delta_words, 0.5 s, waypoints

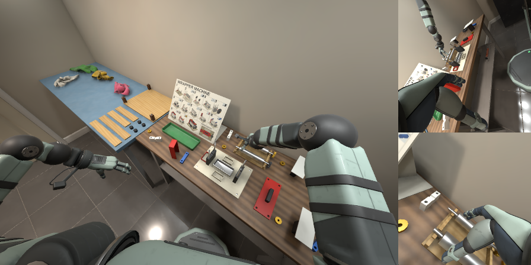R 272 623 460, -18 97 15, 60 -1 80, 81, tips 12 -9 104, 20 86 105, 6 88 105, -8 34 56. L -342 525 233, 0 100 0, -97 0 -25, 81, tips 13 9 104, 20 -88 105, 5 -89 105, -8 -34 55. Base. Camera 710, 0 75 66, 100 0 0

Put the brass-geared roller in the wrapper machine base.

R right 82 down 8 away 28 tipnear 5 tipright 7t500500500i500502500m500501500r500500500 L right 1 tipaway 0t500500500i500500500m500500500r500500499 B500500500
